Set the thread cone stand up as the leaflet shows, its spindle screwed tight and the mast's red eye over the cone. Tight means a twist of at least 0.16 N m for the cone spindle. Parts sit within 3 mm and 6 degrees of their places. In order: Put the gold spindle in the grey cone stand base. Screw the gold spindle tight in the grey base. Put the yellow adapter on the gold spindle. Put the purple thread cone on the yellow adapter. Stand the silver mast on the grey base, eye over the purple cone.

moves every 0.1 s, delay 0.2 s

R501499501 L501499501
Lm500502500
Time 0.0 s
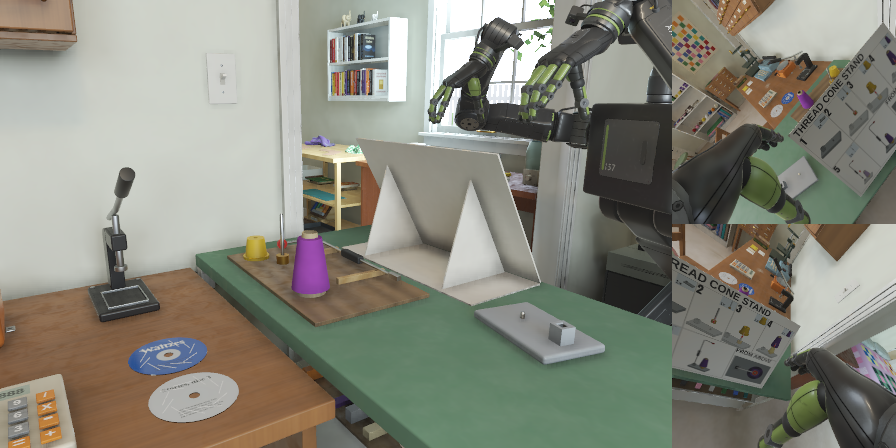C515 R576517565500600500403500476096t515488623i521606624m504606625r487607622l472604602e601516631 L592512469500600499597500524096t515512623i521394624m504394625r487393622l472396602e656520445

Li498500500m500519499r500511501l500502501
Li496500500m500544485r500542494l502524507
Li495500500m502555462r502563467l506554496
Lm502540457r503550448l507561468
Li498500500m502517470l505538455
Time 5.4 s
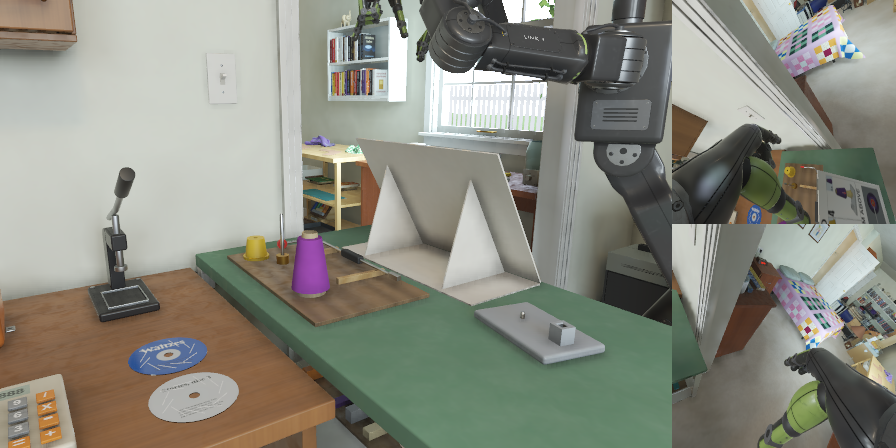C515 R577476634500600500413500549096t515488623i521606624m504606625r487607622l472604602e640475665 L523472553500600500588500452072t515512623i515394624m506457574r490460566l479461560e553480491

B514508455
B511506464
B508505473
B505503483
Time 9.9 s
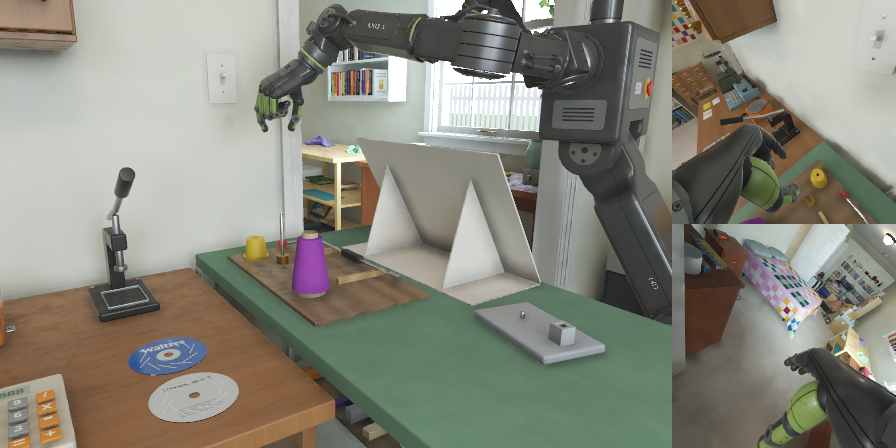C515 R587476652500600500426500567096t515488623i521606624m504606625r487607622l472604602e656475669 L471521513491595531596499529023t515480624i515427625m506457574r490460566l478461560e558486455

L501548501500500501500
L501547500
L502544500
L502540500
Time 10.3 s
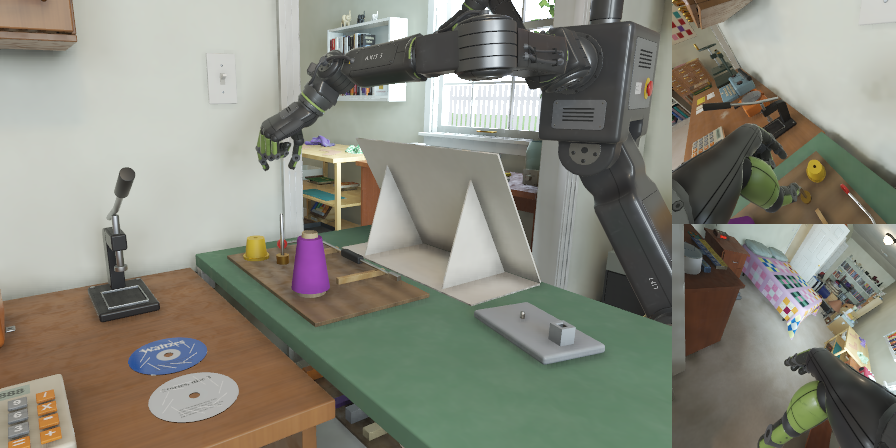C515 R586476652500600500426500567096t515488623i521606624m504606625r487607622l472604602e655475669 L471542514491595531596500528023t515480624i515427625m506457574r490460566l478461560e558486455

L501532500
L501523499
L502511499
L502503500
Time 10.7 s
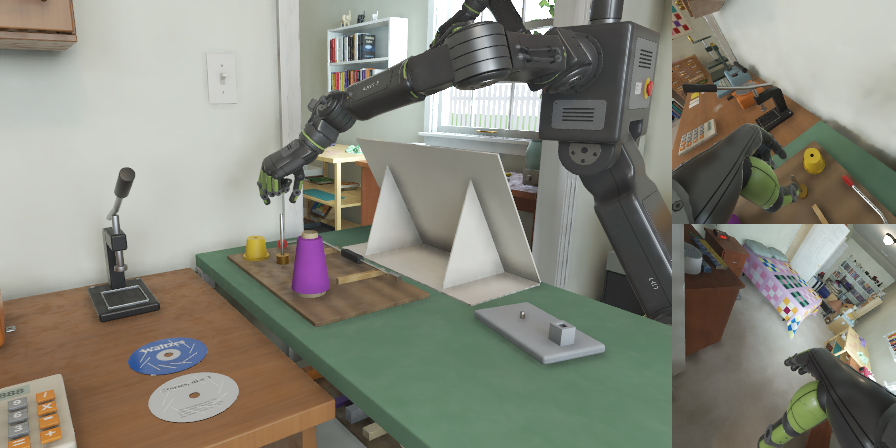C515 R586476652500600500426500567096t515488623i521606624m504606625r487607622l472604602e656475669 L471557514491595531596499528023t515480624i515427625m506457574r490460566l478461560e556489457

hold
hold
L502512501499500500500
L502527502
L502539502
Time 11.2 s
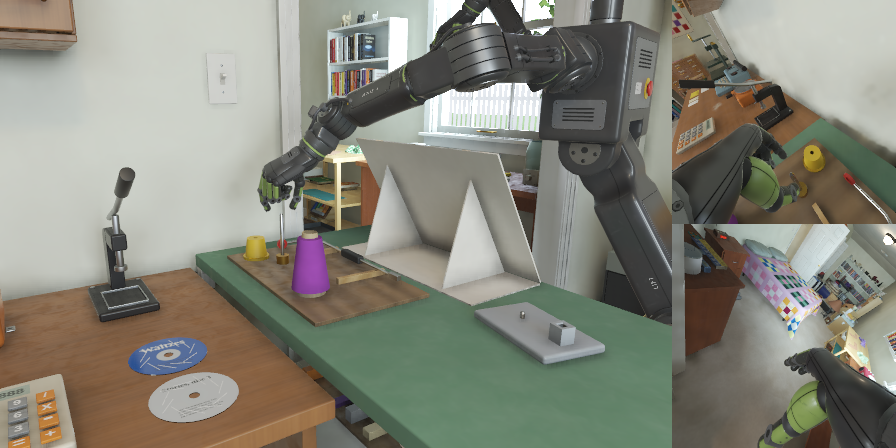C515 R587476652500600500426500567096t515488623i521606624m504606625r487607622l472604602e656475669 L471561514491595531596500528023t515480624i515427625m506457574r490460566l478461560e555490458

L502544501
L502541500
L502534500e492513512
L502523500
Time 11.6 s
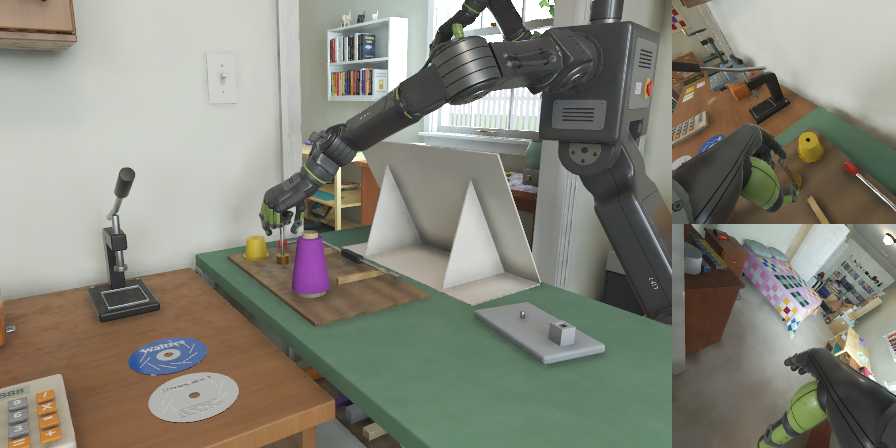C515 R586476652500600500426500567096t515488623i521606624m504606625r487607622l472604602e655475669 L472577515492595531596499528023t515480624i515427625m506457574r490460566l478461560e552495462

L501511501
L502505500
hold
hold
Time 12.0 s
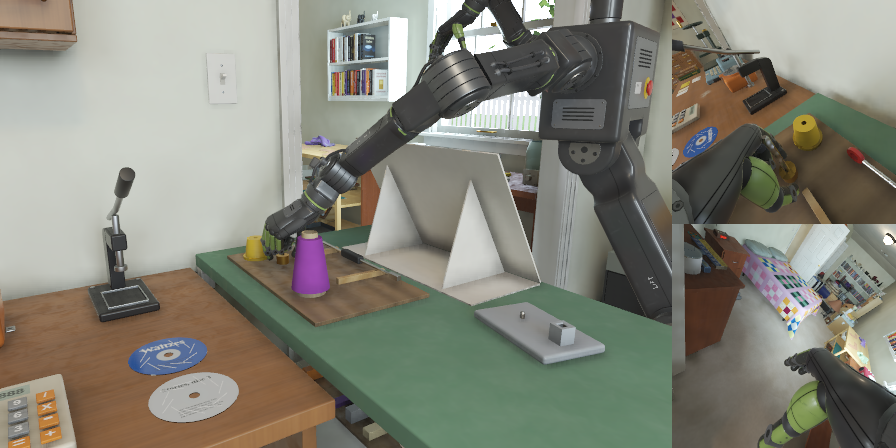C515 R586476652500600500426500567096t515488623i521606624m504606625r487607622l472604602e656475669 L472588515492595531596499528023t515480624i515427625m506457574r490460566l478461560e549500465

Lt500495500i500505500
hold
Lt500495500i500505500
Lt500496500i500505500
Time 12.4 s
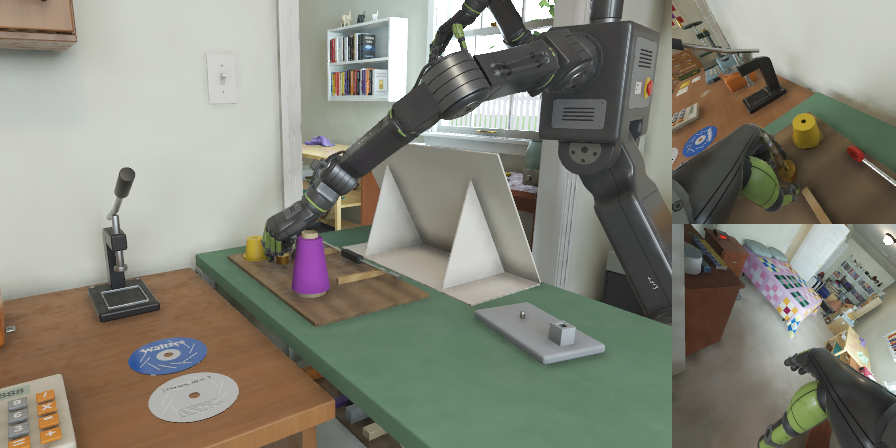C515 R587476652500600500426500567096t515488623i521606624m504606625r487607622l472604602e656475669 L472589515492595531596499528020t515478624i515429625m506457574r490460566l478461560e549500466

Lt500496500i500505500
Lt500496500i500505500
Lt500498499i500504499
Lt501490497i502512496m500500498r500500498l501500498
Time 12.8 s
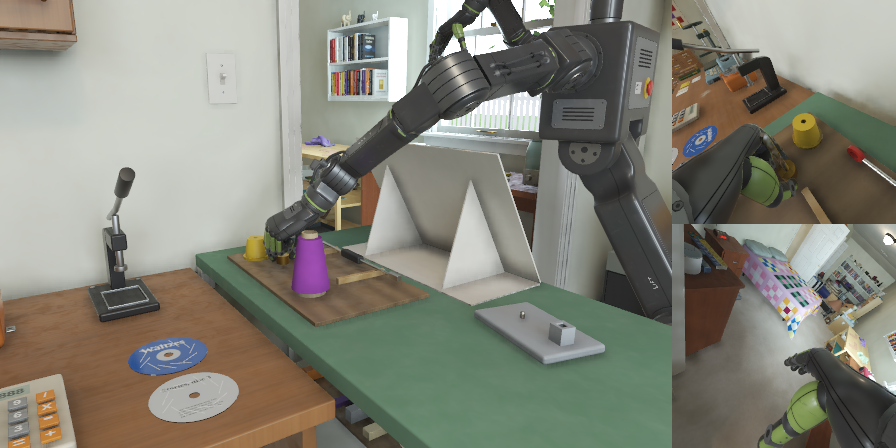C515 R587476652500600500426500567096t515488623i521606624m504606625r487607622l472604602e656475669 L472589515492595531596499528013t515474624i515434626m506457574r490460566l478461560e549500466

Lt502482494i503519493m500500497r500500497
Lt502479493i503520493m500500497r500500497l501499497
Lt502479494m500500497r500500497
L501497500m500500497r500500497l501500498
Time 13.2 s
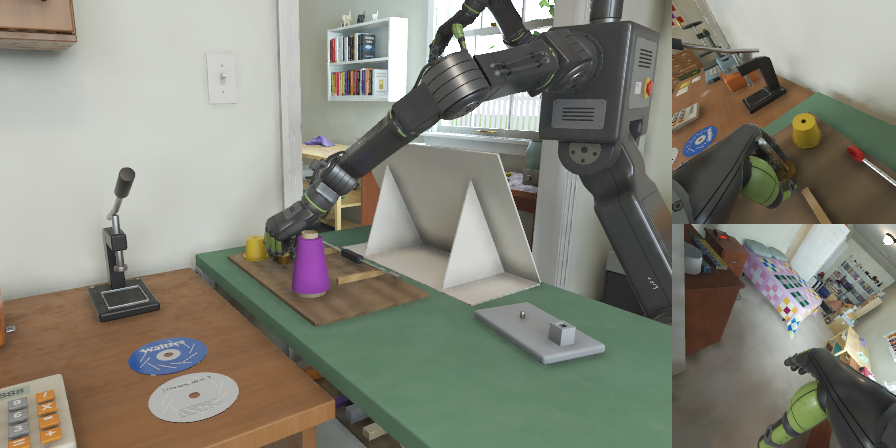C515 R586476652500600500426500567096t515488623i521606624m504606625r487607622l472604602e656475669 L472589515492595531596499528011t515473624i515436625m506456572r490460564l479461558e549500466

L501491500m500500497r500500497l500500498
L501484500500501501500m500500497r500500497l500500498
L502477500500504501500
L503472500500507500500m500500497r500499497l500499498
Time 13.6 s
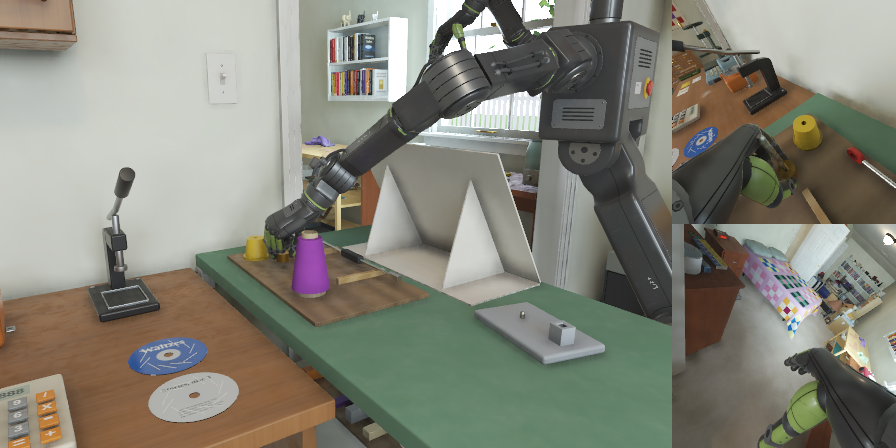C515 R586476652500600500426500567096t515488623i521606624m504606625r487607622l472604602e656475669 L472588515492595531596499528011t515472624i515436625m507456569r490460561l479460556e550500465

L504469499500511500500
L507468499500515500500m500500497l500499498
L511468498500517500500
L513469498500518500500m500499498r499499499l500499498
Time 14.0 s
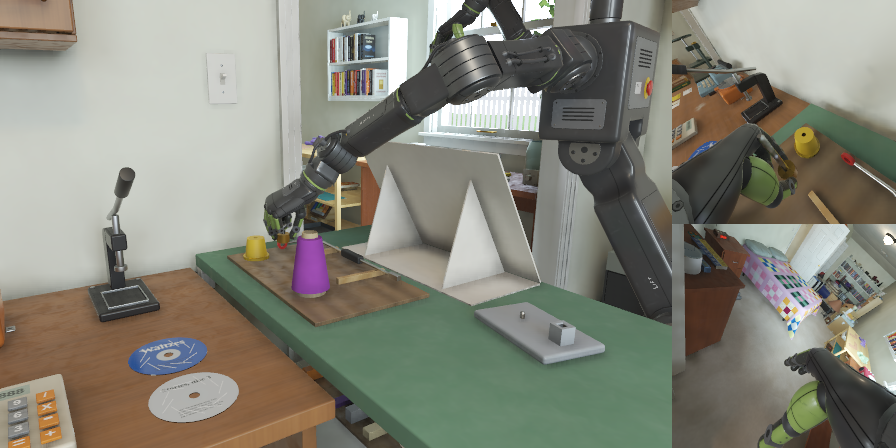C515 R587476652500600500426500567096t515488623i521606624m504606625r487607622l472604602e656475669 L473575514495595531599500515011t515472624i515436625m507456565r490459558l478459553e552494461

L516471498500518500500
L518474498500517500500
L519475498500517500500r500498499
L519477498500518500500e512494490
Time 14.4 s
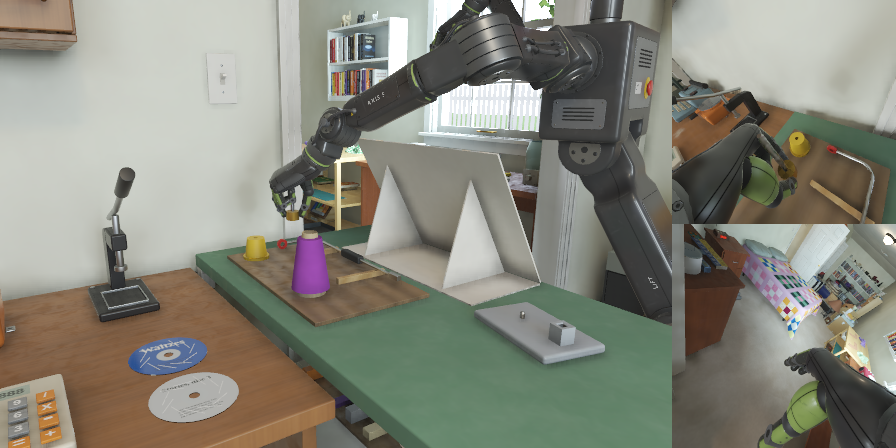C515 R587476652500600500426500567096t515488623i521606624m504606625r487607622l472604602e656475669 L479563513504595531599500489011t515472624i515436625m507455563r490458557l478458551e558487455

L519480498500518500500
L518484499500517500500
L513489499500514500500
L507493500500511500500
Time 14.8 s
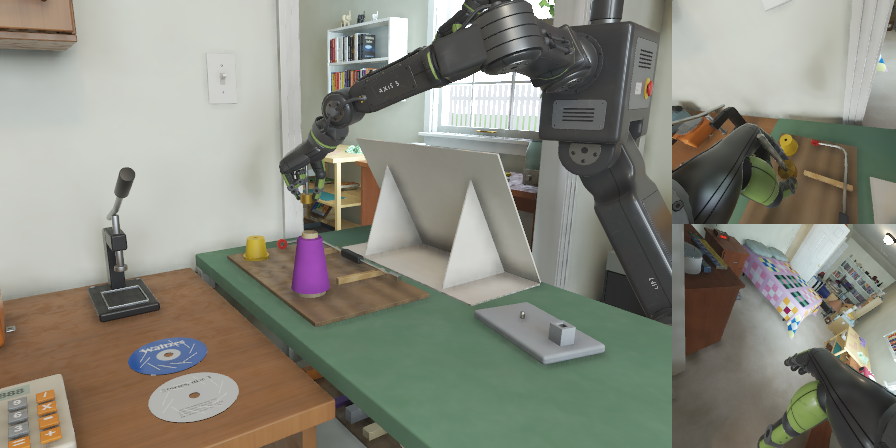C515 R587476652500600500426500567096t515488623i521606624m504606625r487607622l472604602e656475669 L485555512510595530595500467011t515472624i515436625m507455563r490457556l478458551e564483450

hold
L502498500
hold
L502498500
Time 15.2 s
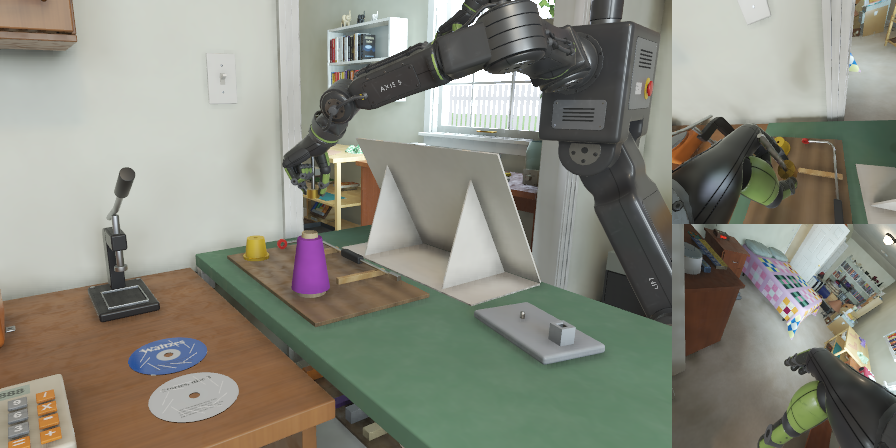C515 R586476652500600500426500567096t515488623i521606624m504606625r487607622l472604602e656475669 L489552512515595528588500453011t515472624i515436625m507455563r490457556l478458551e565483449

hold
B500500505
B500500514
B500500525
B500500535
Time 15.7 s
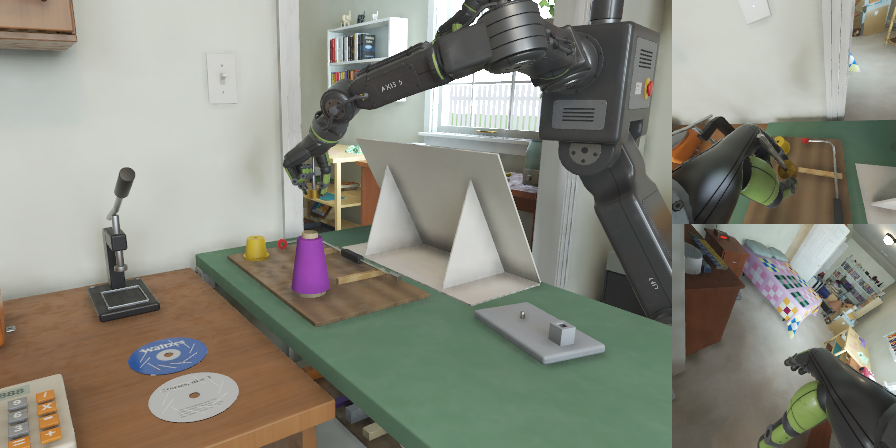C515 R586476652500600500425500566096t515488623i521606624m504606625r487607622l472604602e655475669 L489552511515595528588500453011t515472624i515436625m507455563r490457556l478458551e566483449

B500500544
B500500552
B500500560
B500500566
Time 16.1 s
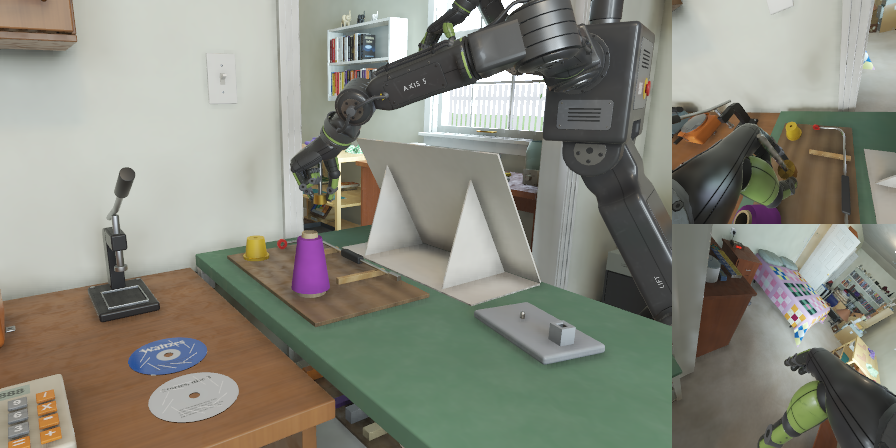C515 R576476644500600500419500559096t515488623i521606624m504606625r487607622l472604602e643475668 L494552494512595529593500462011t515472624i515436625m507455563r490457556l478458551e576483440

B500500572
B500500576
B500500578
B500500579
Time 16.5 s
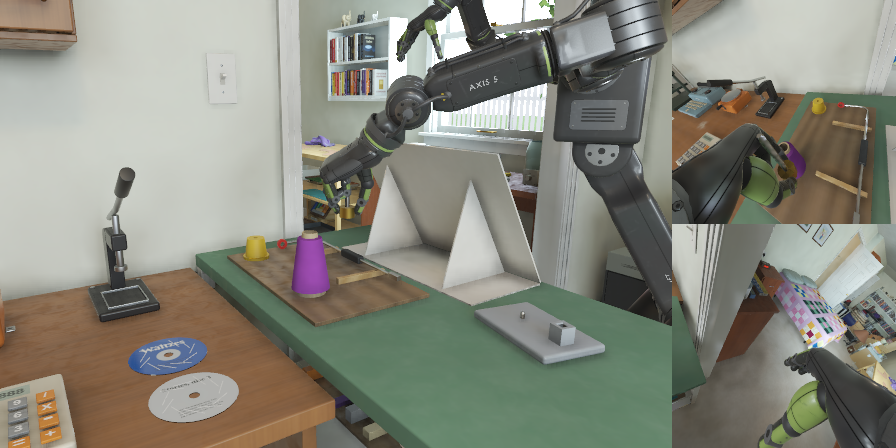C515 R559476627500600500409500542096t515488623i521606624m504606625r487607622l472604602e619475663 L507552463506595531598500481011t515472624i515436625m507455563r490457556l478458551e599483427

B500500580
B500500578
B500500575
B500500571
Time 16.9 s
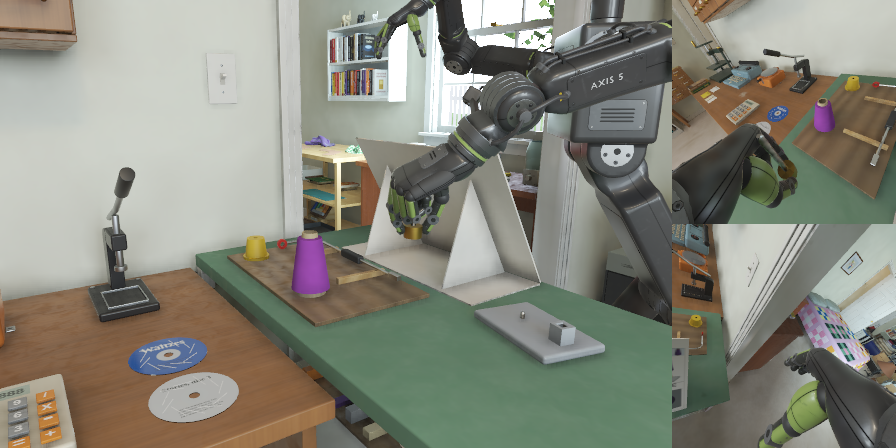C515 R543476601500600500402500519096t515488623i521606624m504606625r487607622l472604602e593475651 L532552430498595531600500506011t515472624i515436625m507455563r490457556l478458551e630483417

B500500566
B500500560
B500500553
B500500544
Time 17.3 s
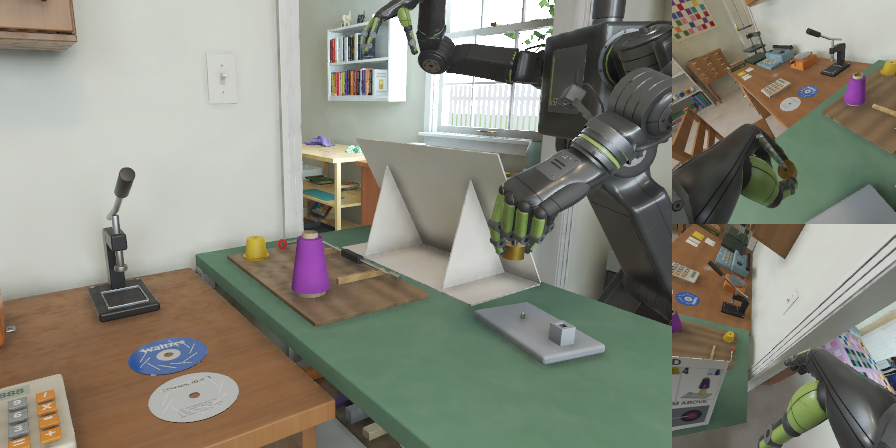C515 R534476575500600501400500497096t515488623i521606624m504606625r487607622l472604602e572475636 L560552407492595530596500527011t515472624i515436625m507455563r490457556l478458551e659483415

B500500534
B500500525
R501499502 B500500515
hold
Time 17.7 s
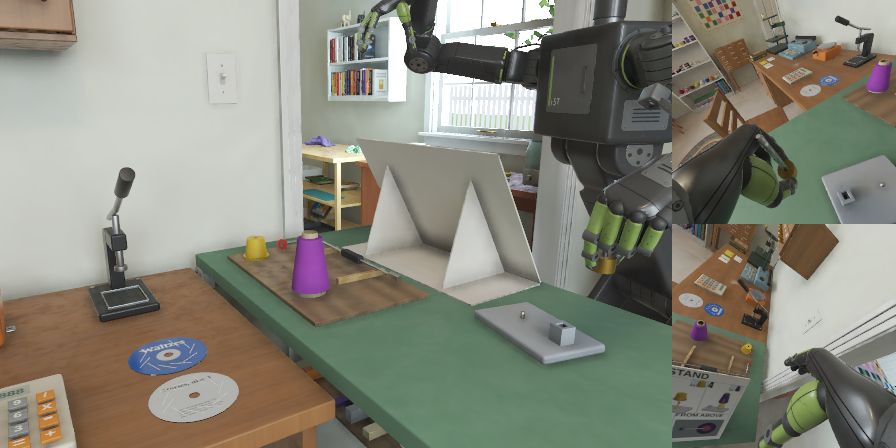C515 R531476558500600501401500483096t515488623i521606624m504606625r487607622l472604602e561475623 L581552395487595529592500540011t515472624i515436625m507455563r490457556l478458551e677483416

hold
L500498503500503500500 B500500500
L499499506500506500500
L497502513499510500500
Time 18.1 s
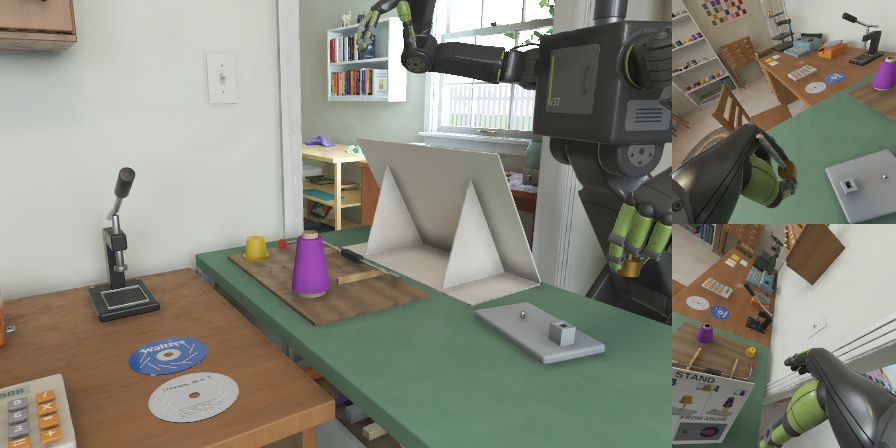C515 R531476555500600500402500480096t515488623i521606624m504606625r487607622l472604602e559475621 L585552393487595529591500543011t515472624i515436625m507455563r490457556l478458551e681483417

L495504521499513500500
L493507529499515500500
L491509534500516500500
L490511537500517500500
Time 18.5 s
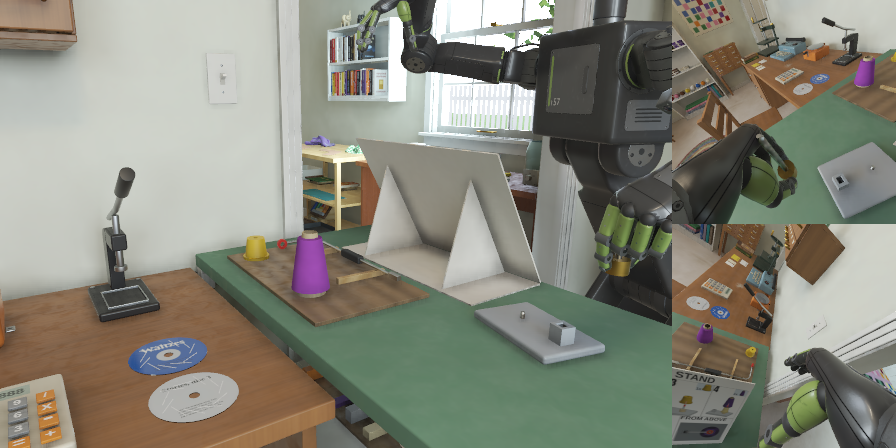C515 R531476555500600500402500480096t515488623i521606624m504606625r487607622l472604602e559475621 L584554397490595529595500532011t515472624i515436625m507455563r490457556l478458551e679484416

L490512539499517501500
L490515538499517501500
L490517538499517500500
L491519536499517500500
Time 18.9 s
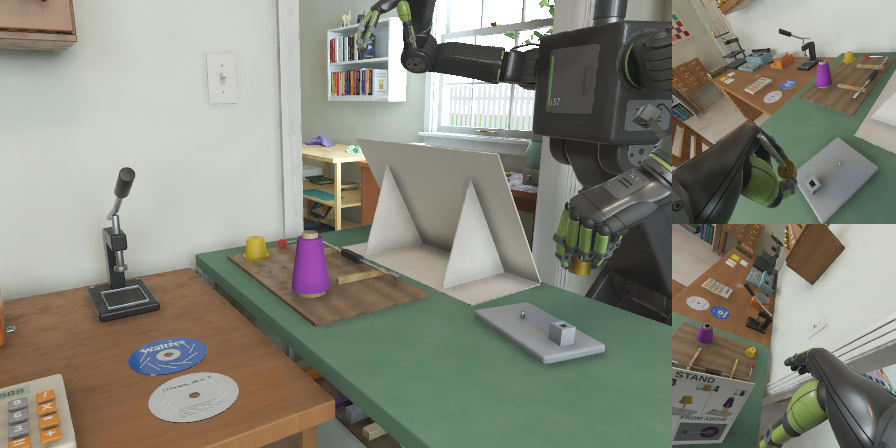C515 R531476555500600500402500480096t515488623i521606624m504606625r487607622l472604602e559475621 L580559413498595530600501505011t515472624i515436625m507455563r490457556l478458551e674487415

L491520535500517500500
L492523532500517500500
L493526528499517500500
L495525520499515500500
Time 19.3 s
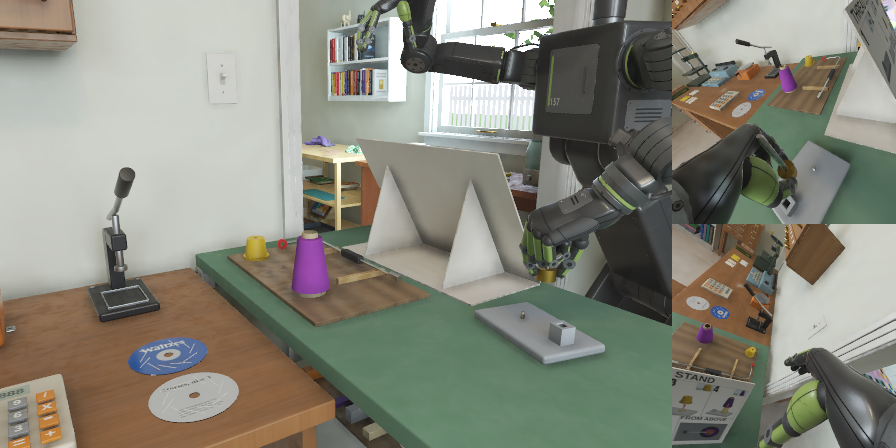C515 R531476555500600500402500480096t515488623i521606624m504606625r487607622l472604602e559475620 L576568429506595529598501479011t515472624i515436625m507455563r490457556l478458551e665492414

L497522513499512500500t500480494
L499516507499509501500
L500511504500506501500
L500504501500503500500
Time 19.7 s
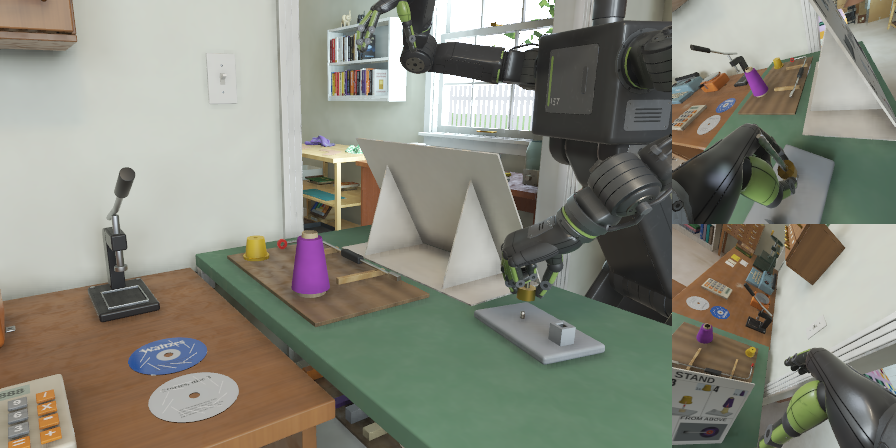C515 R531476555500600500402500480096t515488623i521606624m504606625r487607622l472604602e559475620 L574579438512596526590500457011t515472624i515436625m507455563r490457556l478458551e656498414

hold
L500498501t503480494
hold
hold
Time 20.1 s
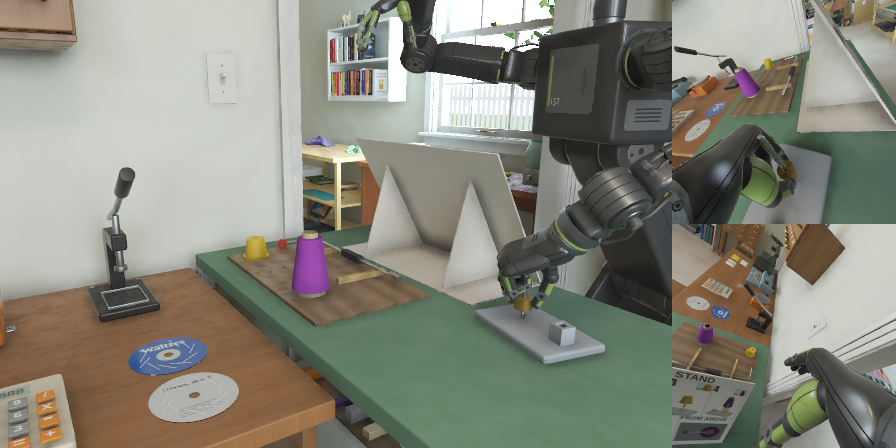C515 R531476555500600500402500480096t515488623i521606624m504606625r487607622l472604602e559475620 L574583438514596526588500452011t513472624i515436625m507455563r490457556l478458551e653500414

hold
L501499500
hold
hold
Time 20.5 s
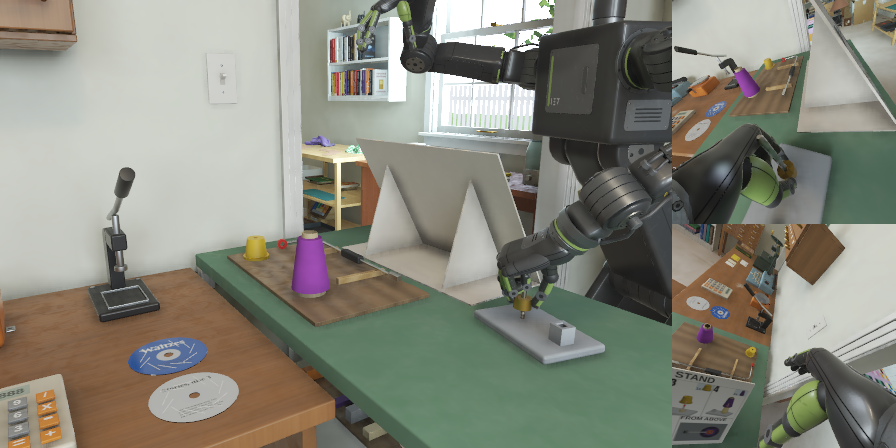C515 R531476555500600500402500480096t515488623i521606624m504606625r487607622l472604602e559475620 L574583439514596525588500452011t514472624i515436625m507455563r490457556l478458551e653500414

L501498501
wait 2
L501499502
L501500502
L502501502500500499500
